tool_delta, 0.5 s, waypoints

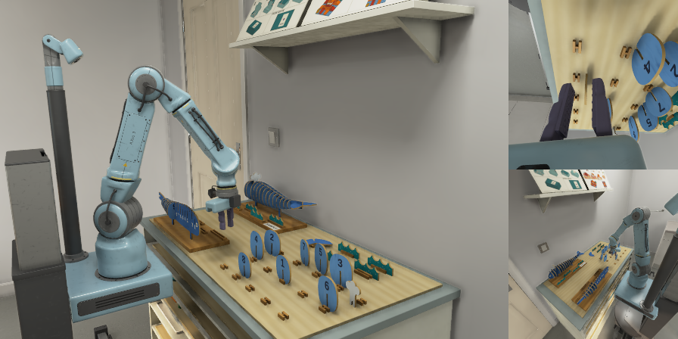R -89 414 1254, 3 100 -2, 65 0 76, 24. Base. Camera 1362, 0 19 98, 100 2 0

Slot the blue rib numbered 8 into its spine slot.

R419478531501498532500
